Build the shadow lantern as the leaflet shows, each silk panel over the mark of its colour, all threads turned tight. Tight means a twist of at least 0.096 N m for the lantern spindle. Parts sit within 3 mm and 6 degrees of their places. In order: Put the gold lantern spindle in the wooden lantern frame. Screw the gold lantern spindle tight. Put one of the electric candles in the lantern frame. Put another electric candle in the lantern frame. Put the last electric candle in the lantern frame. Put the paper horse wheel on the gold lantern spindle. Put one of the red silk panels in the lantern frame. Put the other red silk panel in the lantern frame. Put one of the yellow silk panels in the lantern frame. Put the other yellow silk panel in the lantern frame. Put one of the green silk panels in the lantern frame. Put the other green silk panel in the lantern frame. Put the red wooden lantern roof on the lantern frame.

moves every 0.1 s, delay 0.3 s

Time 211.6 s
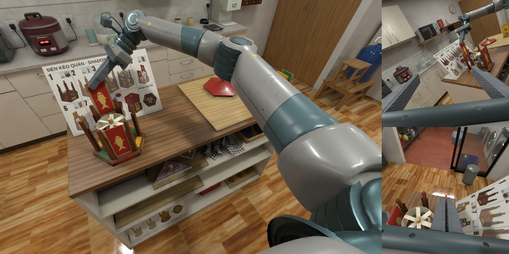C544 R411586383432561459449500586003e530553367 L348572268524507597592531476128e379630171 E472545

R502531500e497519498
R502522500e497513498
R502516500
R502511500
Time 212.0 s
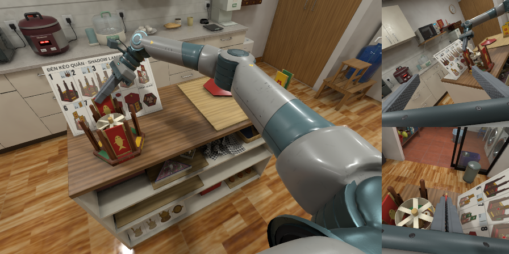C544 R411601383432561460449500586003e530560367 L348572268523507597592531476128e379630171 E472545

hold
hold
hold
hold
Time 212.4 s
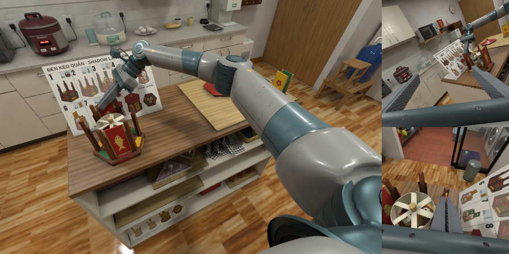C544 R411606383432562460449500586003e530563366 L348572268523507597592531476128e379630171 E472545

R502499500500500500517
hold
hold
hold
R501494498
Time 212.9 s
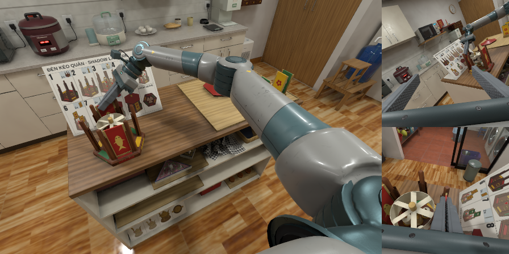C544 R411606383432562460449500586020e530563366 L348572268523507597592531476128e379630171 E472545

R501487499
R503475500500501500500
R507461501500503500500
R520458505500508500500
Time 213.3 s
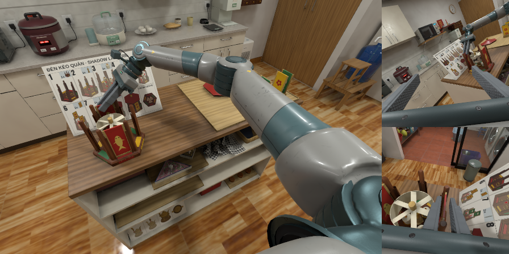C544 R411606383432562460449500586020e530562366 L348572268524507597592531476128e379630171 E472545

R540464512500514500500
R559477518500518500510
R571487521500520501500e588487502
R575495521500520501500e586488496
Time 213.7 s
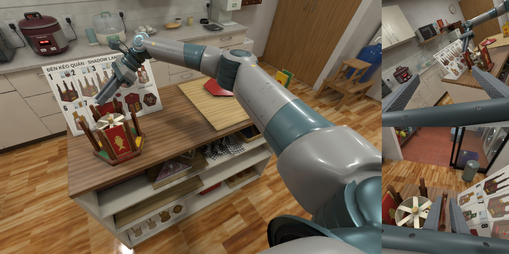C544 R414595384431562463453500588020e539555368 L348572268524507597592531475128e380630171 E472545

R576498521500520501500
R576500521499520500500
R576501522499519500500
R577500522499519500500
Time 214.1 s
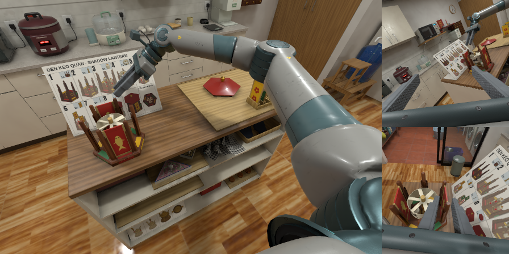C544 R434591391424562480474499596030e566551367 L347572268524507597592531475128e379630171 E472545

R577501522500519500500
R577501522500520500500
R577501522500520500500e561495470
R577500522500520500500e559496467
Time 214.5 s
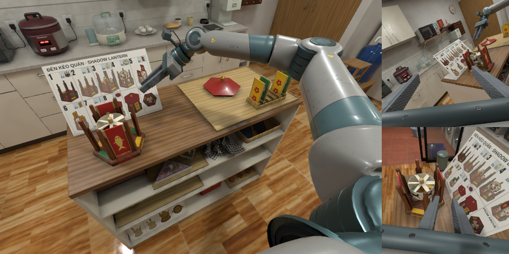C544 R458592398421561496495500600030e590549361 L347572268524507597592531475128e379630171 E472545

R578501522500519500500e554496466
R578501521500519500500
R578501521500519500500
R578501522500520500500
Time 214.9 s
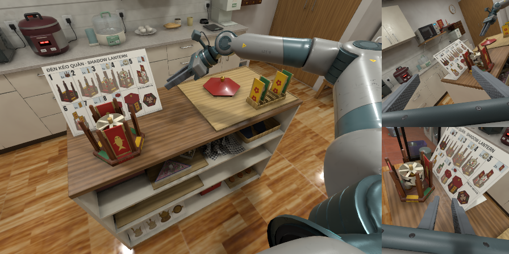C544 R481593406422561513517500599030e609548351 L347572268524507597592531475128e379630171 E472545

R578501522500520500500
R578501522500520500500
R578501521500520500500
R579501521500520499500
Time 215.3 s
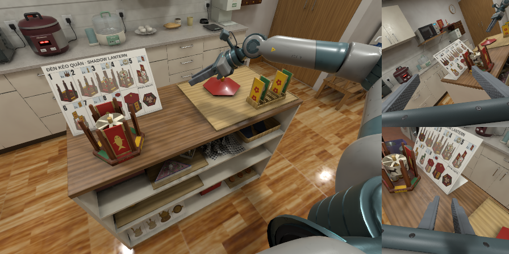C544 R506592413427561529537500593030e624549339 L347572268524507597592531475128e378630171 E472545

R579501521500520499500
R579501522500520500500
R580501521500520500500
R580501521500520500500
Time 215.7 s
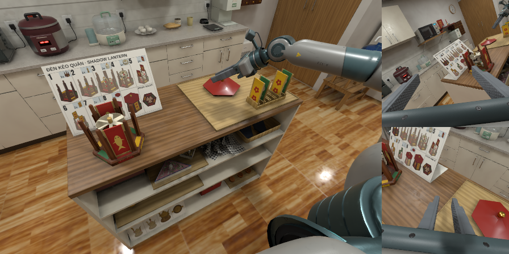C544 R530593420435561544556500583030e634551328 L347572269524507597592531475128e378630171 E472545

R580501521500520500500
R577503520500520499500
R573505518500520499500
R562508515500518500500
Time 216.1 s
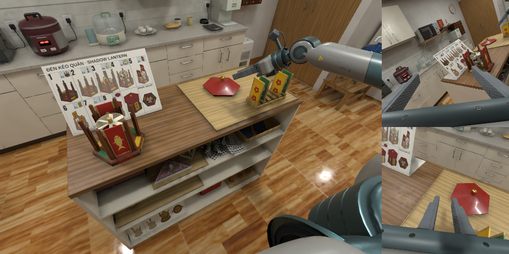C544 R554594428445561557572500569030e641553318 L347572269524507597592531475128e378630171 E472545

R546509511500515500500
R530510507500510500500
hold
hold
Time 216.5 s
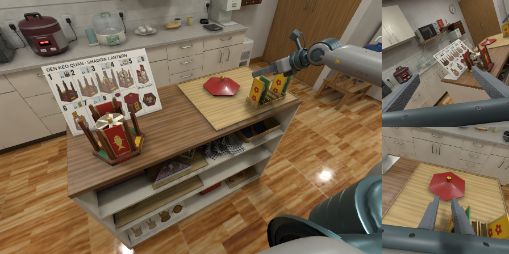C544 R576596434458561567585500553030e644553313 L347572269524507597592531475128e378630171 E472545

hold
hold
hold
hold
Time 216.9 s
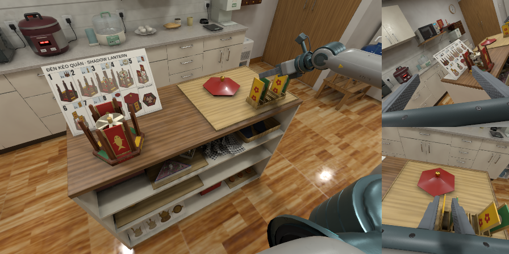C544 R582598435463562569588500547030e645553312 L347572269523507597592531475128e378630171 E472545

hold
R499499498
R498499498
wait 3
R497504502500500500490
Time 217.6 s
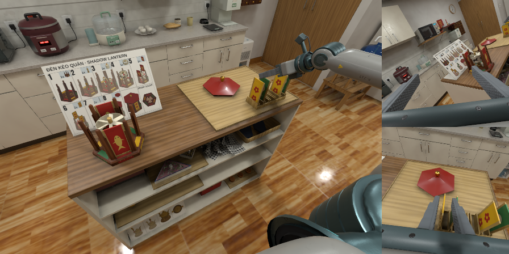C544 R581598435463562569588500547030e645553312 L347572269523507597592531475128e378630171 E472545

R495510506
R493520511
R491526515
R491526515
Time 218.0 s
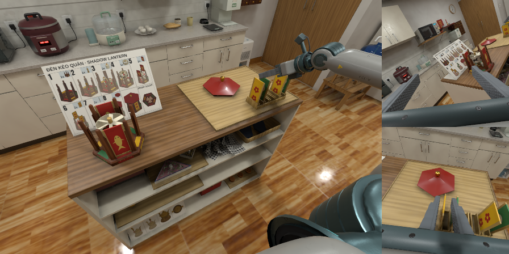C544 R581599435463562569588500547020e644553313 L347572269523507597592531476128e378630172 E472545

R493522512
R496514507
R498506503
hold
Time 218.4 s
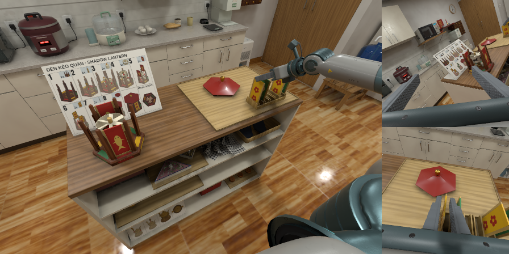C544 R578607440463562569588500547020e641554318 L347572269523507597592531475128e378630171 E472545

hold
hold
R500499499500500500480
hold
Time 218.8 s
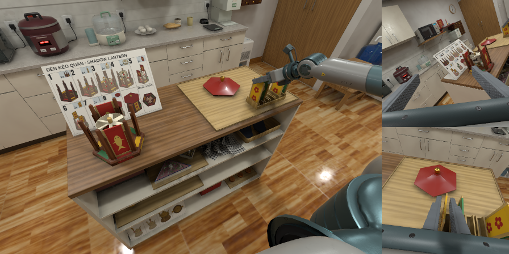C544 R577609441463562569588500547020e640554320 L347572269523507597592531475128e378630171 E472545

hold
hold
hold
hold
R500491498
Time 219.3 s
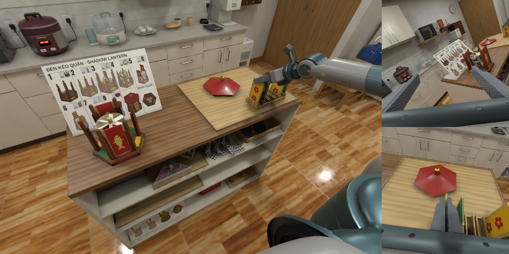C544 R577609441463562569588500547003e640554320 L347572269523507597592531475128e378630171 E472545

R500482498
R500467499
R497457498
R485452492500502500500
R470452485500504500500
R454460477500506500500
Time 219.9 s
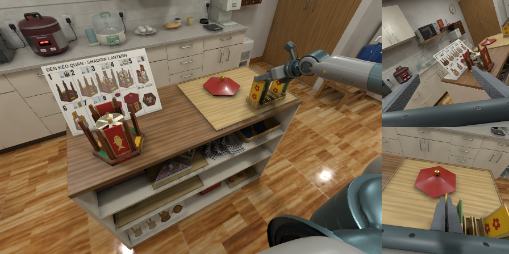C544 R578604441463562569588500547003e641553319 L347572269523507597592531475128e378630171 E472545

R443467472501507500500
R436475468501507500500
R434479467501507500500
R433482466500506500500
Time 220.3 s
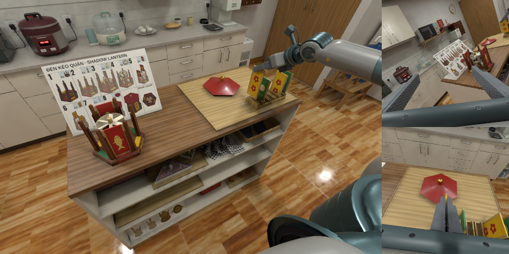C544 R568590437466562571590500543003e640552320 L347572269523507597592531476128e378630171 E472545

R433483466500506500500e471492535
R432484466500506500500e466490540
R432483466500506500500e459488544
R433484466500507500500e452487547
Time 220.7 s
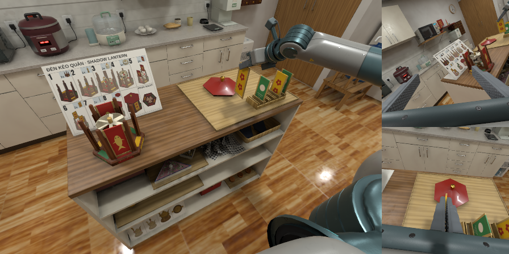C544 R548584427472562573593500536003e634551329 L347572269523507597592531476128e378630171 E472545

R433483466500507500500e447486548
R433483466500507500500e438484549
R433484466500506500500e432482547
R432484466500506500500e425480545
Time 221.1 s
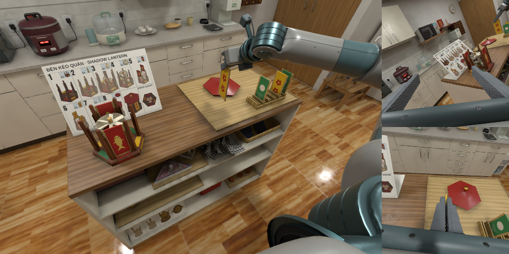C544 R527579417477562575595500530003e621547342 L347572269523507597592531476128e378630171 E472545

R433484466500506500500
R433484465500507500500
R433483466500507500500
R433484466500507500500e408477525
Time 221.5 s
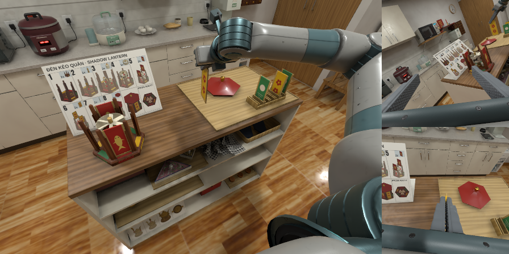C544 R506574406482562577597500523003e599541357 L347572269523507597592531476128e378630171 E472545

R433484465500506500500e408463514
R433484465500506500500e410447503
R433484465500506500500e411437492
R434484465500506500500e412431481
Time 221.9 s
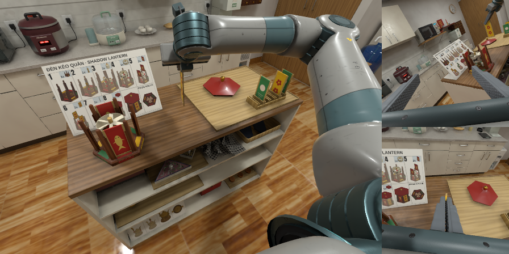C544 R484570396488562578599500516003e571534365 L347572268523507597592531476128e379630171 E472545

R435485466500507500500e415434473
R438487467500506501500e419441467
R444491470500506501500e426455466
R456497477500505501500e441474474
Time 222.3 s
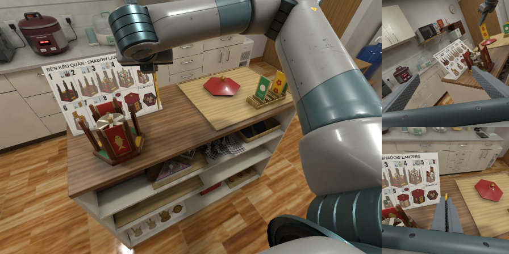C544 R463565385493562579600499509003e543514361 L347572268523507597592531476128e379630171 E472545

R470502483500504500500
R484504490
hold
R499501498500500501500
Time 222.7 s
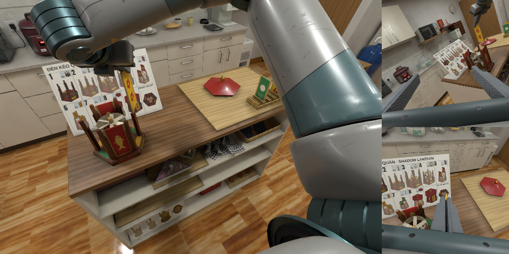C544 R446563377499561579600499502003e524502353 L348572269523507597592531476128e379630172 E472545

hold
hold
hold
hold
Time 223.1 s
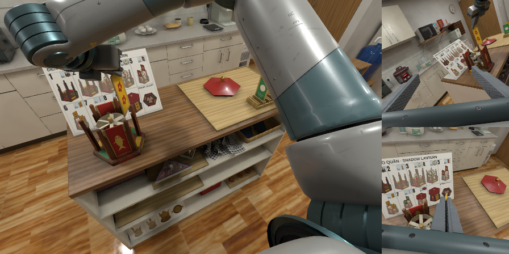C544 R443564375500561579600500501003e521503352 L348572268523507597592531476128e379630171 E472545

hold
R503499500
R504499501
hold
hold
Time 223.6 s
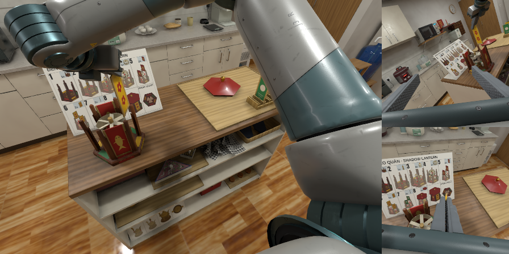C544 R443564375499561579600500501003e521503352 L348572268524507597592531476128e379630171 E472545

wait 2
R501504499
R501508499
R501513499
R502515499
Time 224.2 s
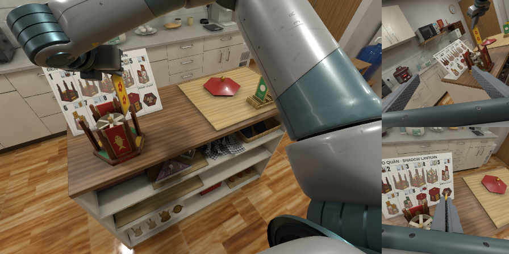C544 R443564375499561579600500501003e521503352 L348572268524507597592531476128e379630171 E472545

R502520499
R502524499
R502527499
R502529499
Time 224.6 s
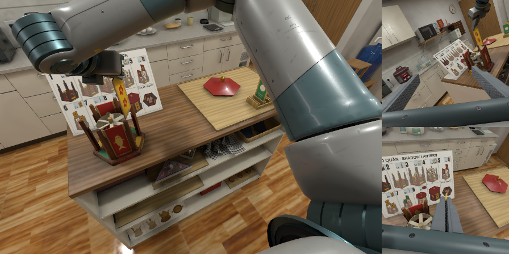C544 R443568375499561579600500501003e520505353 L348572268523507597592531476128e379630171 E472545

R502532499e491517504
R501536499
R501541499
R502547499
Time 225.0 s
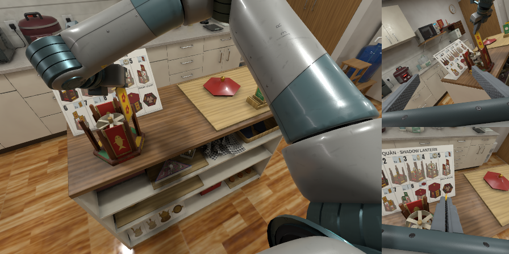C544 R443577375499561579600500501003e518511355 L348572268523507597592531476128e379630171 E472545

R502549499
R502548500499500500500
R501540499e489525504
R502531499
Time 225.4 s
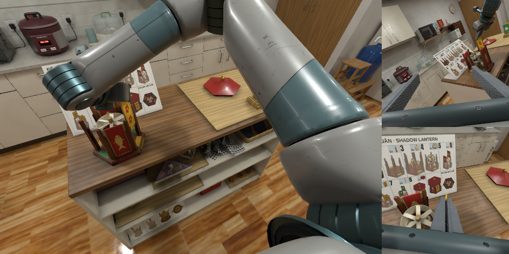C544 R443590375499561579600500501003e515519357 L348572268523507597592531476128e379630171 E472545

R501522499
R502516499
R502511499
hold
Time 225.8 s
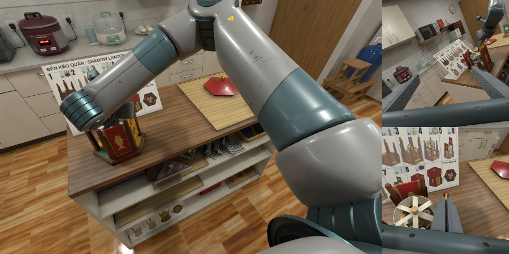C544 R443602375500562579600499501003e512526358 L348572268523507597592531476128e379630171 E472545

hold
hold
hold
R501501500499500500517
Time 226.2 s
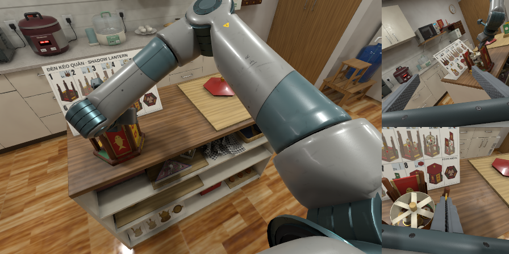C544 R443605375500561579600500501003e511528358 L348572268523507597592531476128e379630171 E472545

hold
hold
hold
R502494499
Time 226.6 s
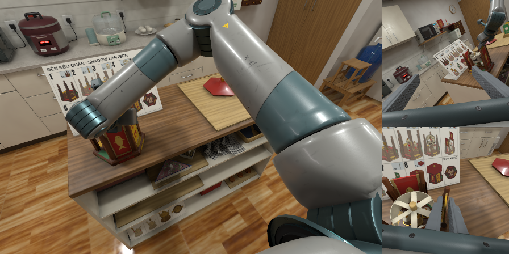C544 R443606375500562579600500501020e511528358 L348572269523507597592531476128e379630171 E472545

R502488499
R503476500
R505462502
R517458507500498500500e527472501
